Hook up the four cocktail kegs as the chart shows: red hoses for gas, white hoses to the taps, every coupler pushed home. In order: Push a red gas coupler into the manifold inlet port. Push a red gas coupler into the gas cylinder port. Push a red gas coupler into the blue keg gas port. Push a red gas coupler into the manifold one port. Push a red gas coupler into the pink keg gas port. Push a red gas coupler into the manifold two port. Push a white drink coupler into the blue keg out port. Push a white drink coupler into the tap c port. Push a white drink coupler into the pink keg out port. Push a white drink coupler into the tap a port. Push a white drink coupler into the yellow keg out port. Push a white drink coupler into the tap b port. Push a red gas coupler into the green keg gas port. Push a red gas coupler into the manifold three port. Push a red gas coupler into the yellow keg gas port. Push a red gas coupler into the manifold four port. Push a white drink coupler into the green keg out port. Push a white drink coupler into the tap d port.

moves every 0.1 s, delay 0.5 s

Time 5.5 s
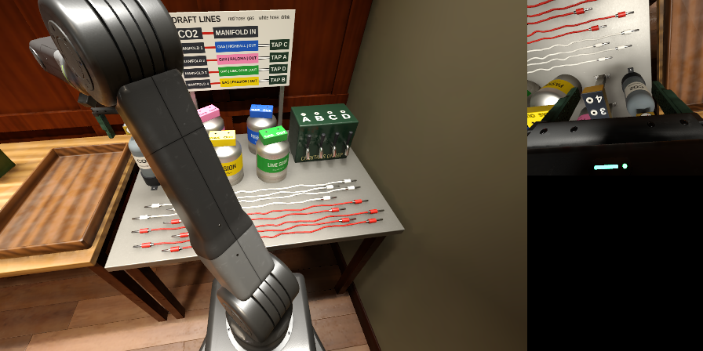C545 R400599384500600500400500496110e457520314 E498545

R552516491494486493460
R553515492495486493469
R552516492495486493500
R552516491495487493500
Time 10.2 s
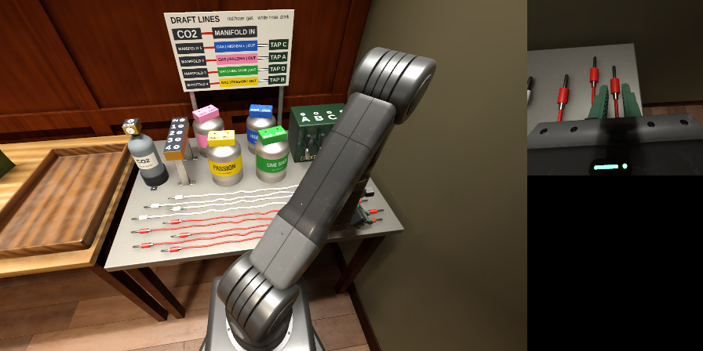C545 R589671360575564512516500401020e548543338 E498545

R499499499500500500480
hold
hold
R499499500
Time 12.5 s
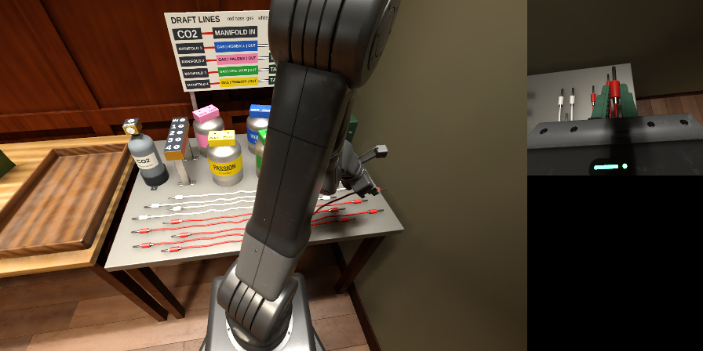C545 R577626360570570512511506401014e505512305 E498545

R466461507503504508500
R463464509502505508500
R461466512502506509500
R458470514503506509500
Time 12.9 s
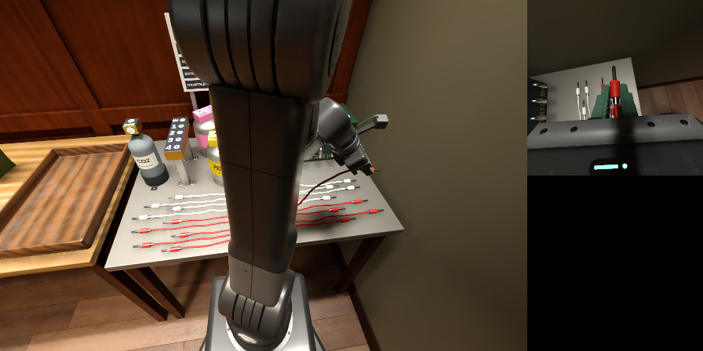C545 R565606361564576511505510401014e493509286 E498545

R456473515503505509500
R455476515503505510500
R454478515503506510500
R452480515503506509500
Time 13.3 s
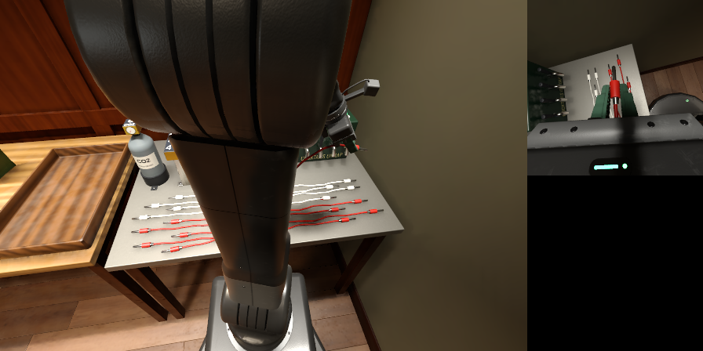C545 R549589365556582511498514401014e492509276 E498545

R451481515503506509500
R451481514503506509500
R451482512503505509500
R451483511503505508500
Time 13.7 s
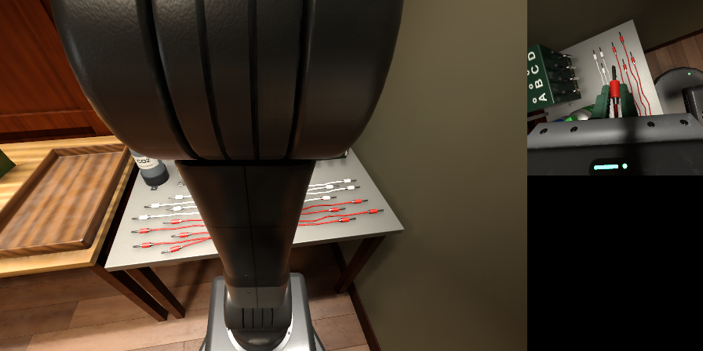C545 R529578371544589512489518402014e493509275 E498545

R450483510503505508500
R449485509503505508500
R449486508502505507500
R449486507502505507500
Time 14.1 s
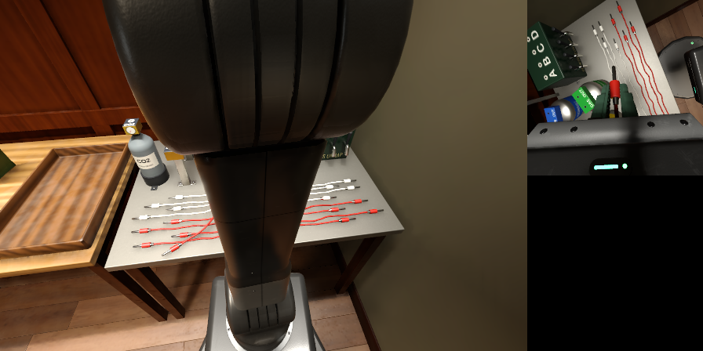C545 R507569377533594513479521405014e494509278 E498545

R448488507503505507500
R448489506503504507500
R447489505502504506500
R447490505502505506500
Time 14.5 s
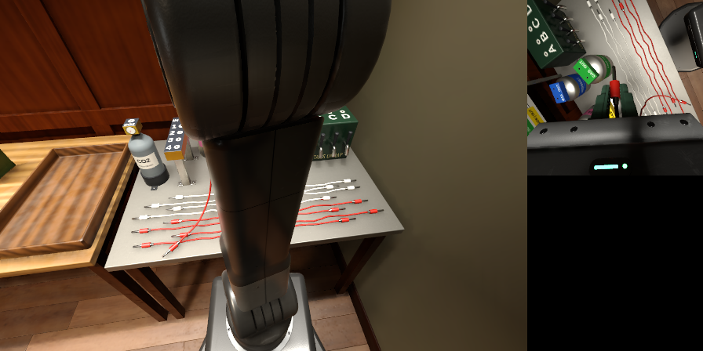C545 R487562381524596516472523407014e493509282 E498545

R447492505502504506500
R448493505502504507500
R448493505502505507500
R447495506503505506500
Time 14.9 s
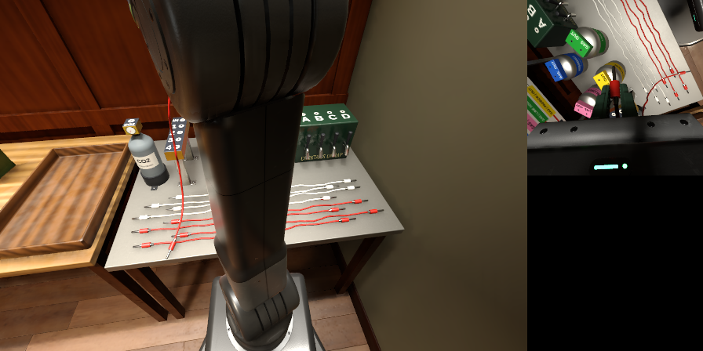C545 R461556383514597519464523410014e489509289 E498545

R447497508503504506500
R447498510503504507500
R448501512503505508500
R449505516503505509500
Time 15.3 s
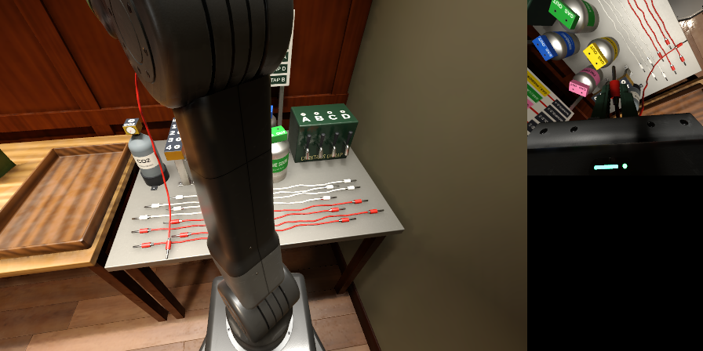C545 R437552385505598521457522413014e481510296 E498545

R453509522504505510500
R461516530505506511500
R471523537505506512500
R484528541504506512500
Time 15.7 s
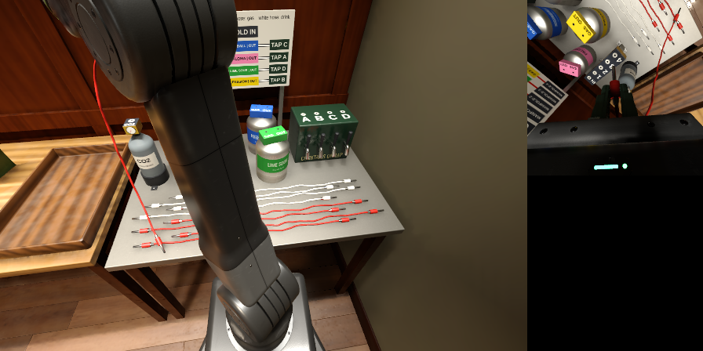C545 R413551388498597525449521416014e469514304 E498545

R496531543504506511500
R505533542505506510500
R512533540505506509500
R517534539504505508500
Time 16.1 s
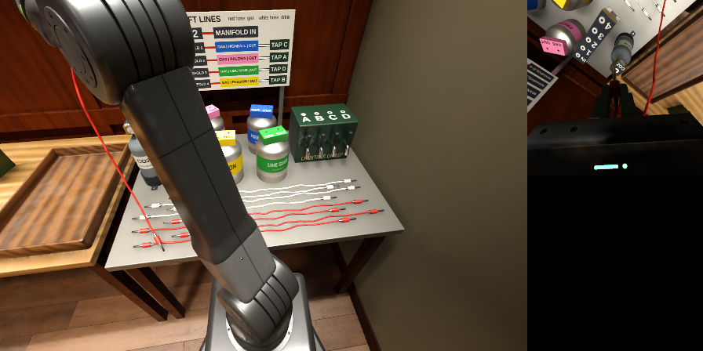C545 R393556399486594531440517422014e459519312 E498545

R520534538503505508500
R522534536503505508500
R523534534503504507500
R524535532504504507500
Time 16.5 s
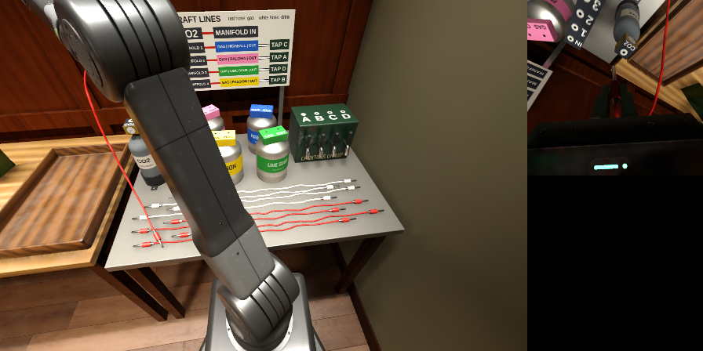C545 R391570417474589538432511428014e459521319 E498545

R525535530504505508500
R523534526503504507500
R520533522502503505500
R515530516501502503500
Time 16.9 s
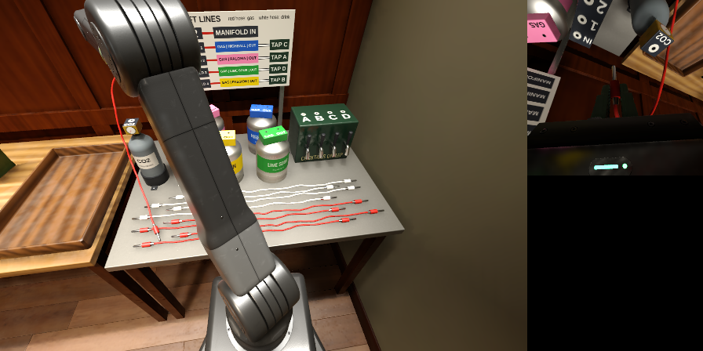C545 R397583431467584544426506433014e460523325 E498545

R509524509
R505513503
R502504500
hold
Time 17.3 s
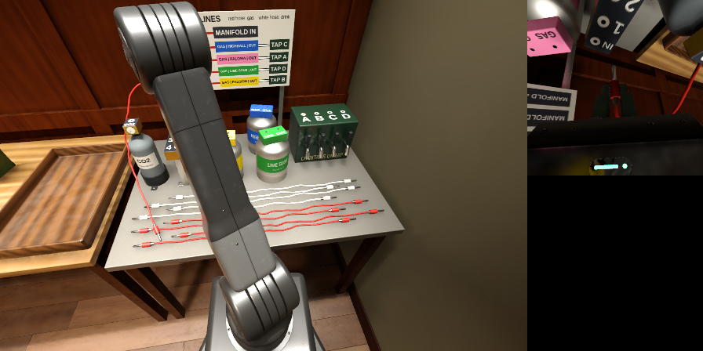C545 R408601446461577550422501438014e462528335 E498545

hold
hold
hold
R502498498
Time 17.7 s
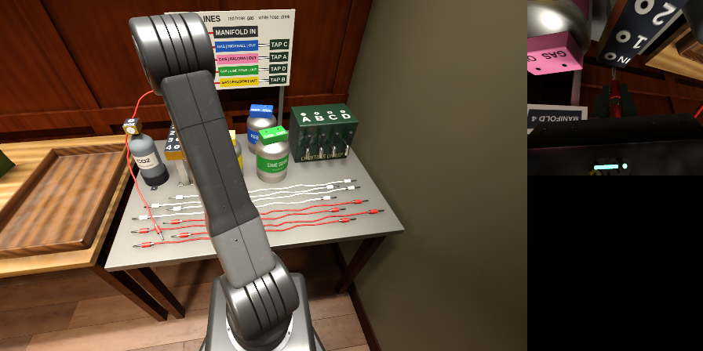C545 R411610450460576551421500439014e462530338 E498545

hold
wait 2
R501504501
R502508503
R502507502
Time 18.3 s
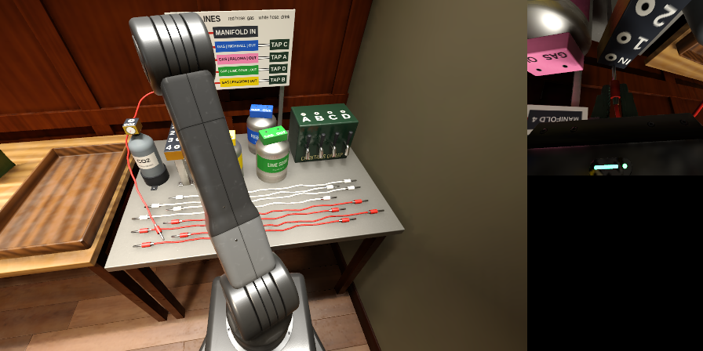C545 R412610450460576551421500439014e462530338 E498545

R501504500
R501504499
R501505499
R501505499501500501500
R501504499
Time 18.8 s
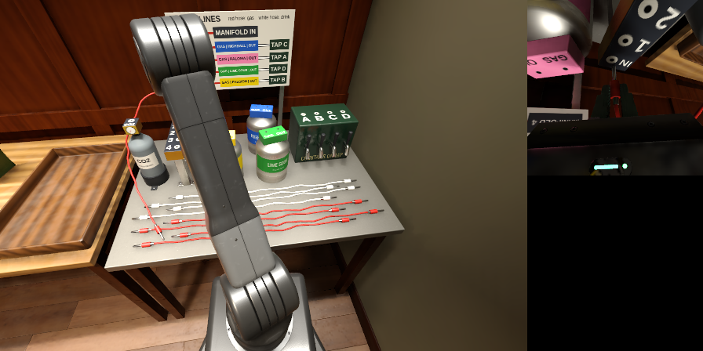C545 R412613451460577551421500438014e462531340 E498545

R502503498503500502500
R502504497504500503500
hold
hold
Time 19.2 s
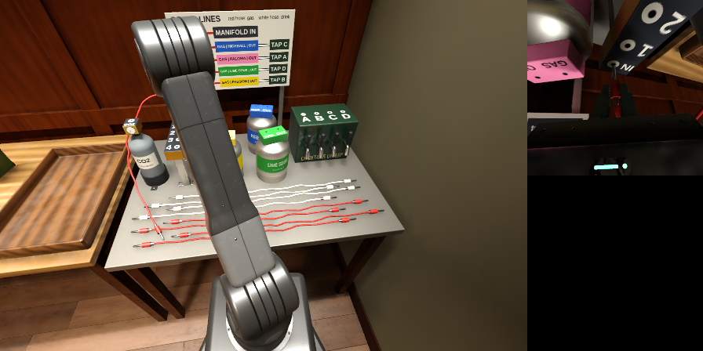C545 R412615451460576551421500439014e461531340 E498545

R501499499
hold
hold
R501506499
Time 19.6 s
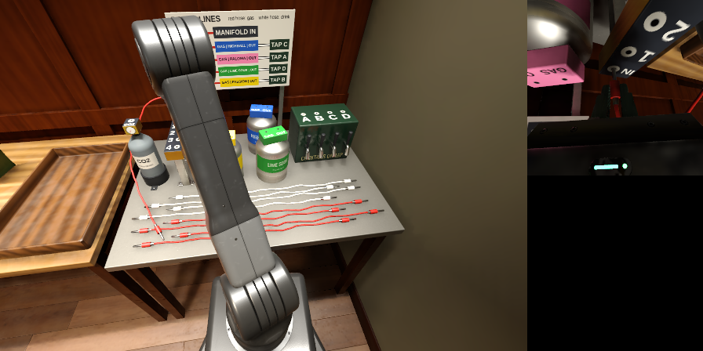C545 R412617451458573554421500439014e462531340 E498545

R501513499
R501517499
R501517499
R501520499
R500518499
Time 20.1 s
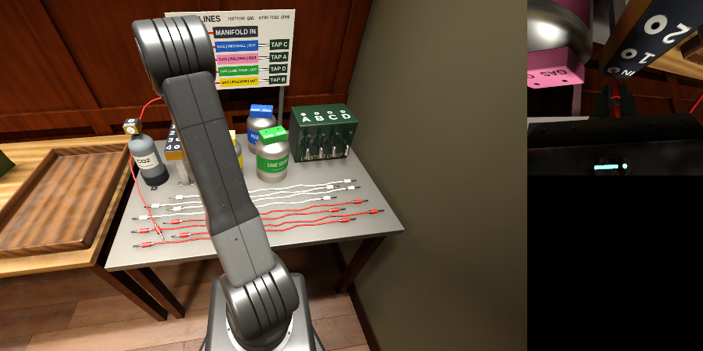C545 R412617451458573554421500438014e462531340 E498545

R501513499
hold
hold
R500508499
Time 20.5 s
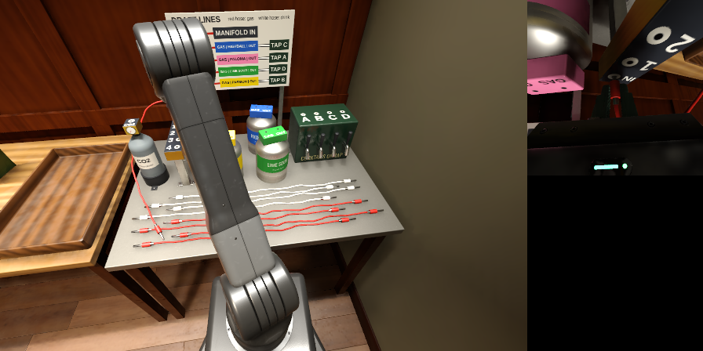C545 R412622451457572555421500438014e461533343 E498545

R500503499
R501500499
R501499499
R501498499
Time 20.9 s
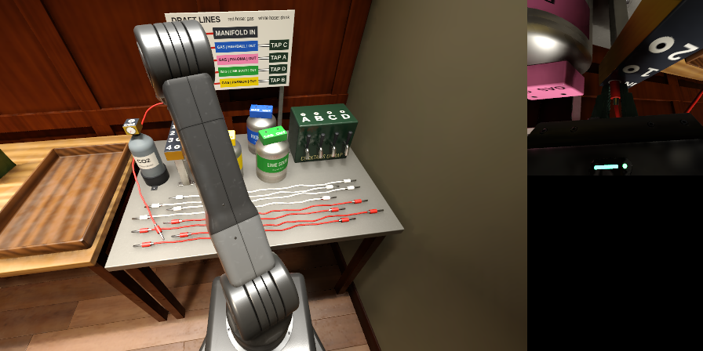C545 R412623451457571556421500439014e461533343 E498545

hold
hold
R501498499500500500512
hold
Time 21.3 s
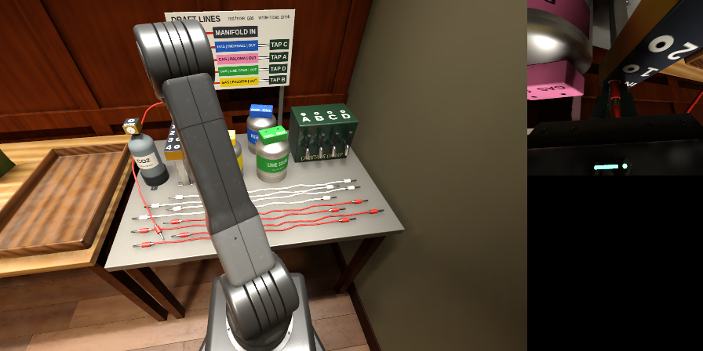C545 R412622451457572554421500438014e461532342 E498545

hold
hold
hold
hold
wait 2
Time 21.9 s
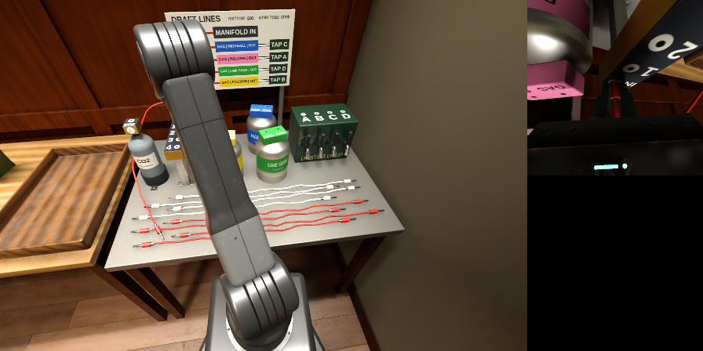C545 R412622451458573554421500438022e461532342 E498545

R505492493
R509484487
R513476478
R514473469498500499500
R509477462493500495500
R501486458489500491500
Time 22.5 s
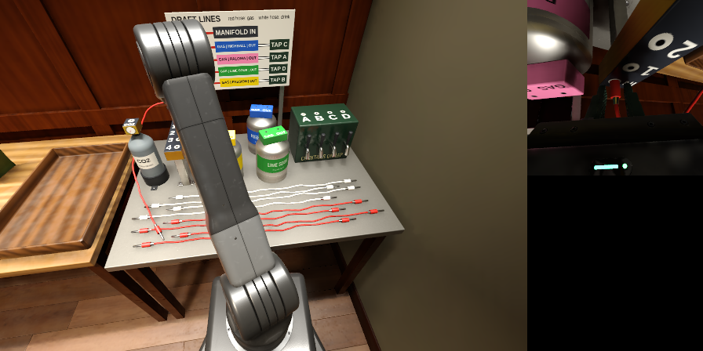C545 R413621449458573554421500438026e462531340 E498545

R493495457487500489500
R489502457486499488495
R485507458486499488500
R482511458486500489500
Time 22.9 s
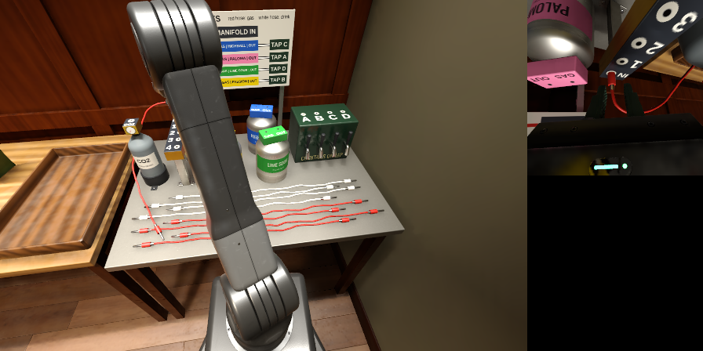C545 R417612439459575552421500438026e466525332 E498545

R481513457486500489500
R481515458486500489500
R482517459486499489500
R483519460486499489500
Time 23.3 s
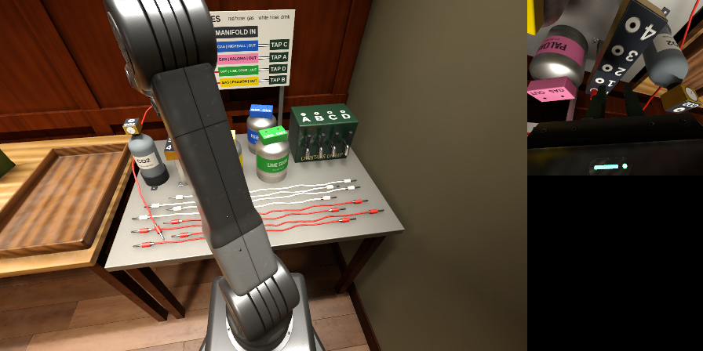C545 R413611419474590534422501438026e464520322 E498545

R486523463486500489500
R488527465486500489500
R490530467486500490500
R491532468486499490500
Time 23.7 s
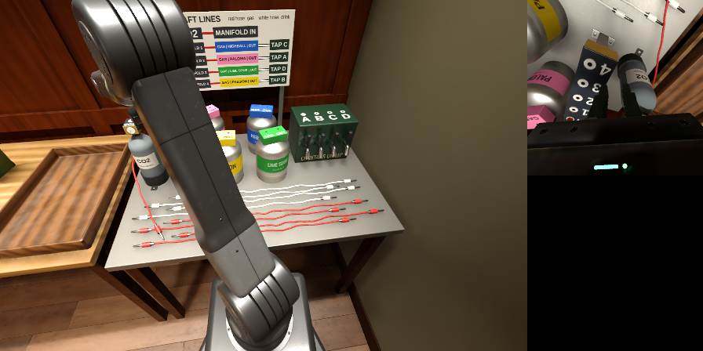C545 R405618401490598514422501438021e457523321 E498545

R492534469486499489500
R494535470486500489500
R496535471486500490500
R498536471486500490500
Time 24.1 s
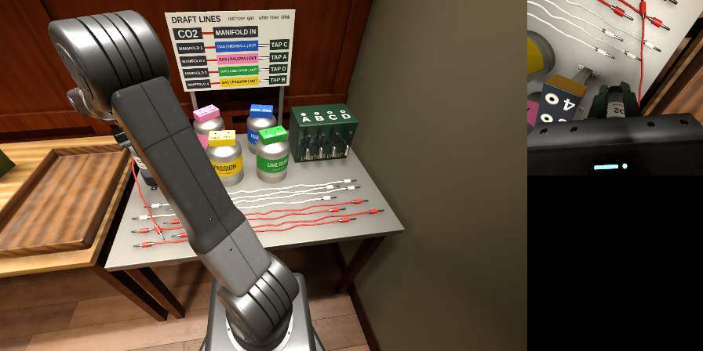C545 R399630385507600493422501437021e446529324 E498545

R501536471486500489500
R504535471487500490500
R509530474492500494500
R511524478496500497500
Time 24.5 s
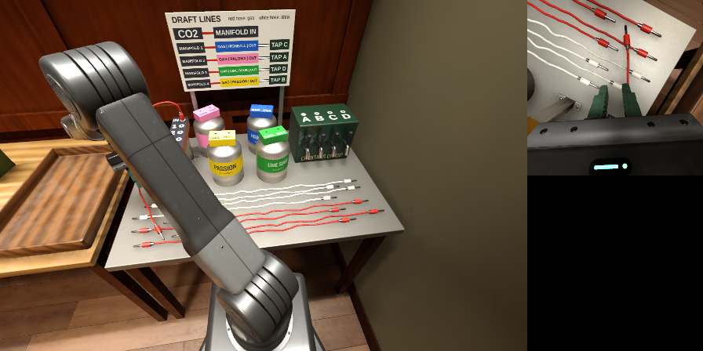C545 R396645372523593472423500437021e433540329 E498545

R508513487
R503504495
hold
hold
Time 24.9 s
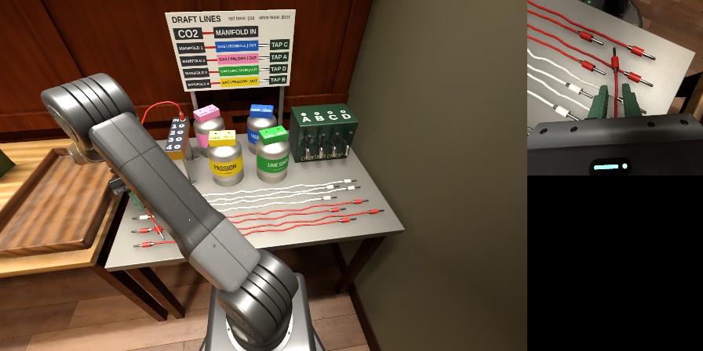C545 R397661360536583457423500436021e423551332 E498545

R503497499505500504507
R505494497509500507500
R507492495510500509500
R506493496510500509500
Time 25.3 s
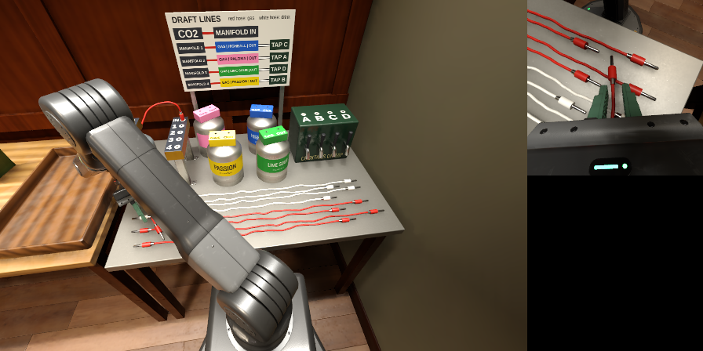C545 R399665356537582456423500436021e422552332 E498545

R506493496510500508500
R505494496510501508500
R504496497506501505500
R502498499
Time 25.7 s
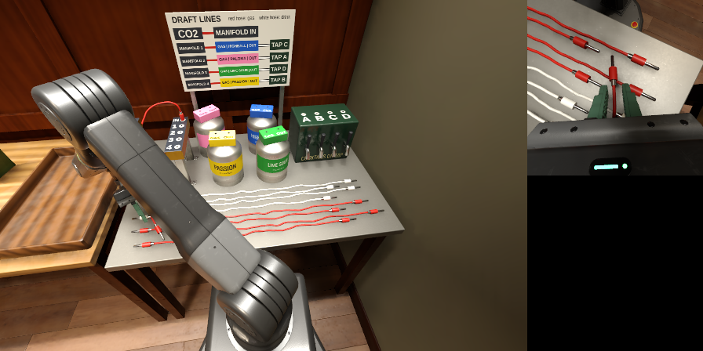C545 R401663355529589465423500436028e427544328 E498545

hold
hold
hold
hold
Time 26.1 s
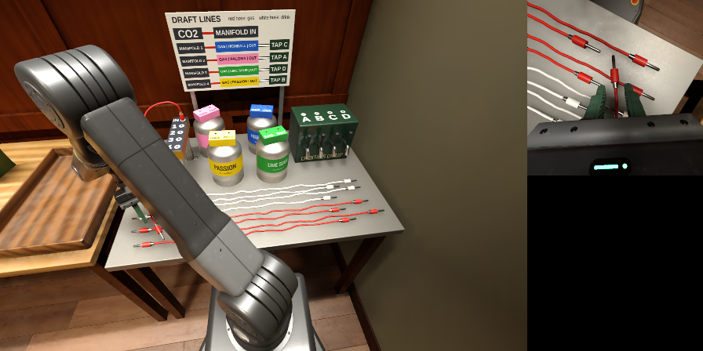C545 R402661354519595476422500437028e433536322 E498545

R505510495
R508520491
R507521492500499499500
R505517495
R503514497500500500500
R502511498
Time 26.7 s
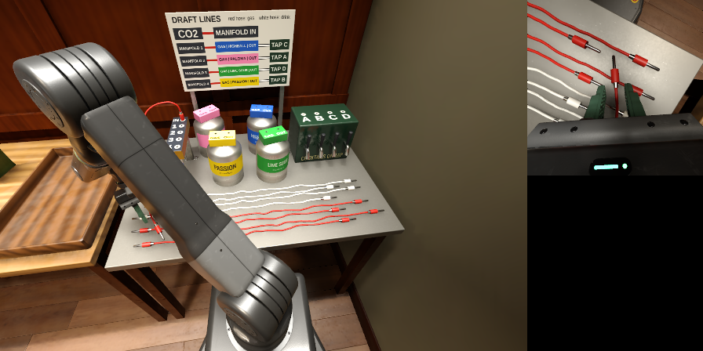C545 R403661354519595476422500437028e433536322 E498545

R501506499
hold
hold
R501499500500500500472
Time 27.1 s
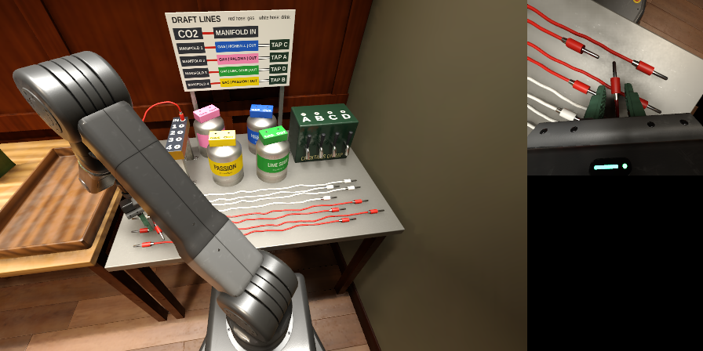C545 R405670351520595476423500437028e429540324 E498545

hold
hold
hold
hold
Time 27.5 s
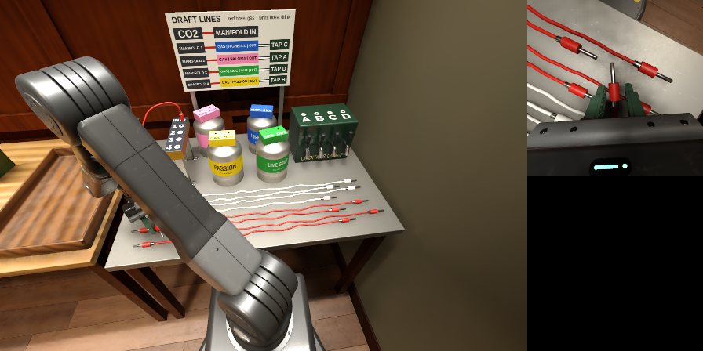C545 R405673351520595476423500437028e428541324 E498545

hold
hold
hold
R502485499
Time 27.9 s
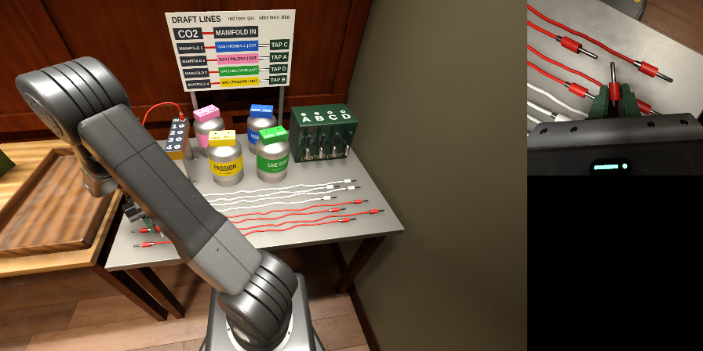C545 R405673351520595476423500437015e428541324 E498545

R503470498
R503459500502500501500
R502453504503501501500
R501451509507503503500
R500452514511504505500
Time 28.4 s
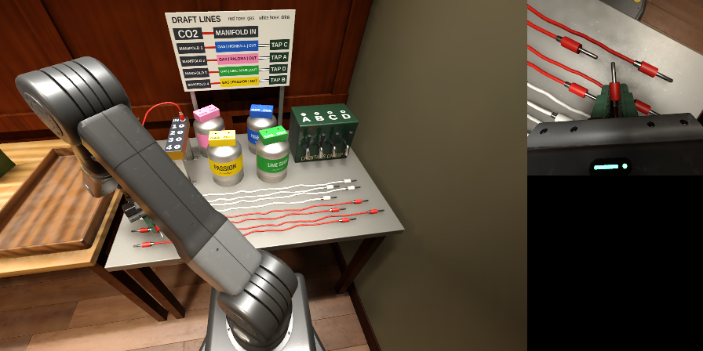C545 R406670351520595476423500437015e430539323 E498545

R500453519513504506500
R499454524514504506500
R498456528514504506500
R497457530515504506500
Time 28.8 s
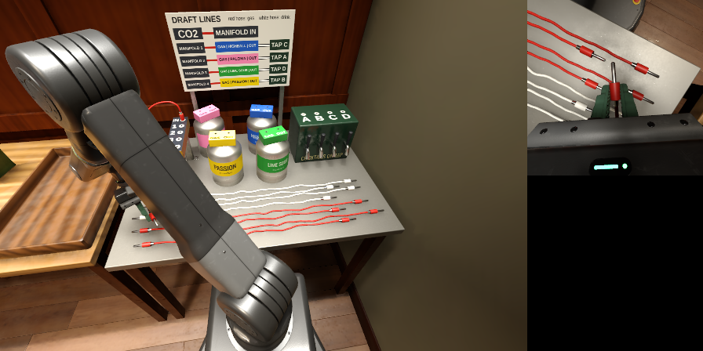C545 R406651353517597481421502438015e441528316 E498545

R497459532516505507500
R497461532516505507500
R496462532516504507500
R496462532516504507500
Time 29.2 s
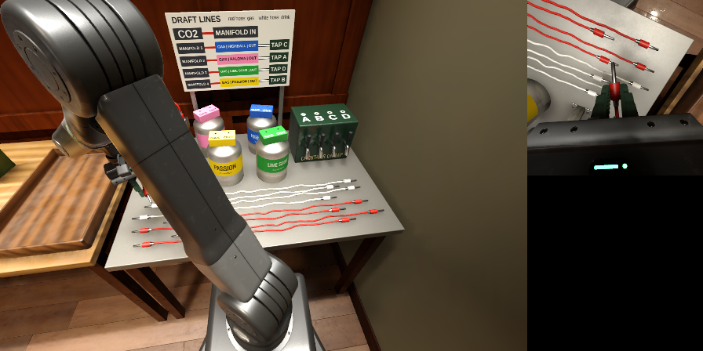C545 R405630364507600501417506444015e454519309 E498545

R496462532516505507500
R496464532516505507500
R496465532516505507500
R496465531516505507500
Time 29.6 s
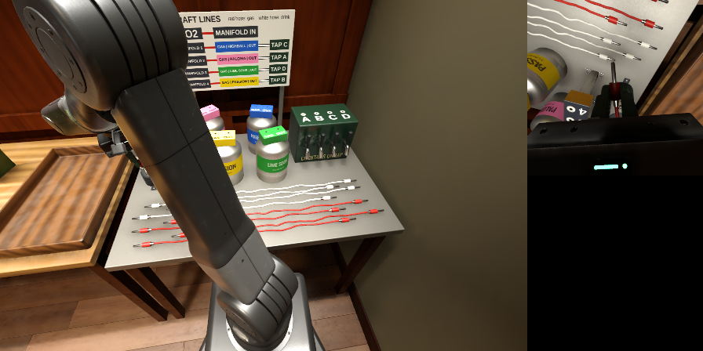C545 R403613378498597524413510452015e462516304 E498545

R496467530516504507500
R494470529516504507500
R491474527516505507500
R488479525516505507500
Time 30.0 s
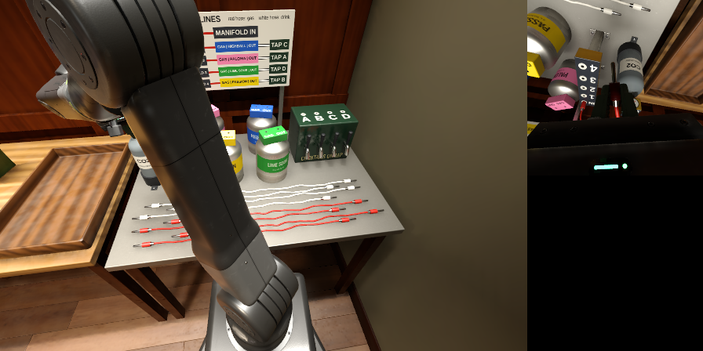C545 R401597392491588547408511462015e466514303 E498545

R485484524517505507500
R482490522517505507500
R480498518516504507500
R479505515516504507500
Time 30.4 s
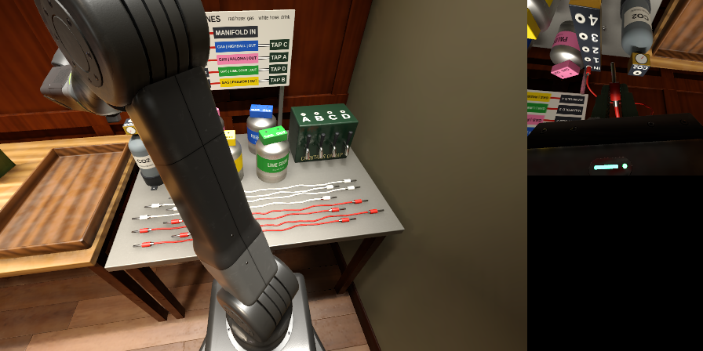C545 R398584405487573567405509471015e466514303 E498545

R480513511516504507500
R483520507514504507500
R489523504509502505500
R494523503
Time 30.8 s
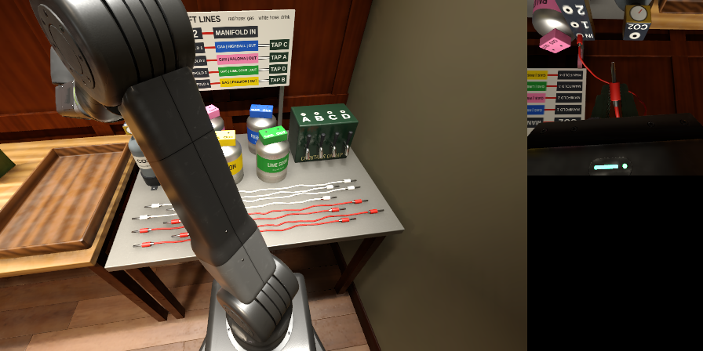C545 R389579415486553583402505480015e461517308 E498545

R498513501
hold
R502499499
hold
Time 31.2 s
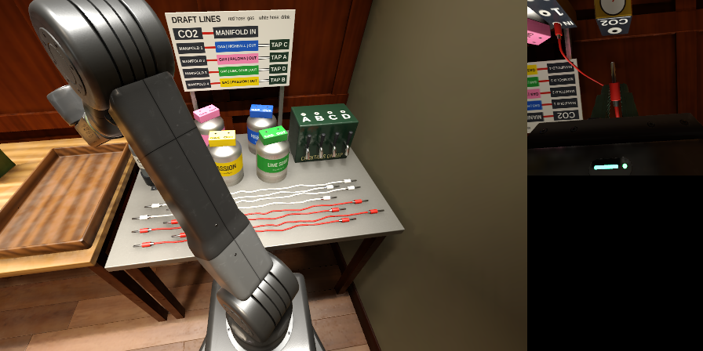C545 R382588419487535593401500486015e452523316 E498545

hold
hold
hold
hold
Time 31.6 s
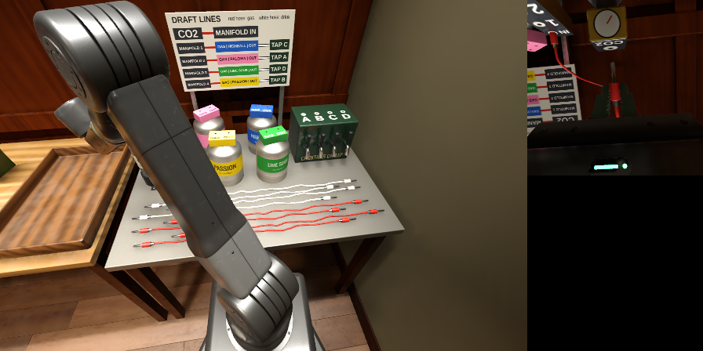C545 R381591419487534593401500486015e450524318 E498545

hold
R501499499
hold
hold
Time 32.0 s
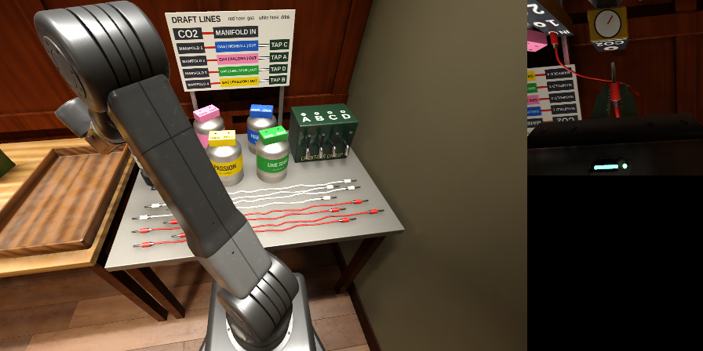C545 R381591419487535593401500486015e450524318 E498545

hold
hold
hold
hold
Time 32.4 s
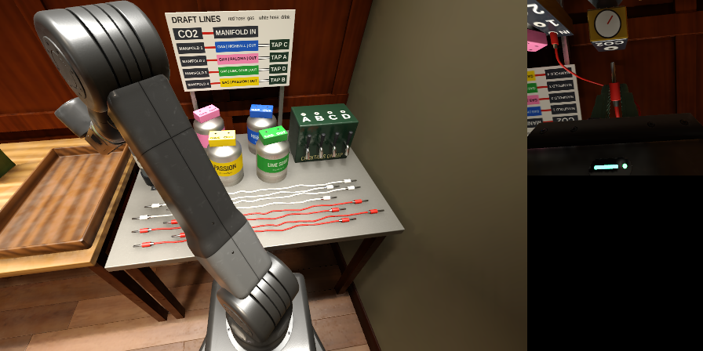C545 R381591419487535593401500486015e450524318 E498545

hold
hold
hold
hold
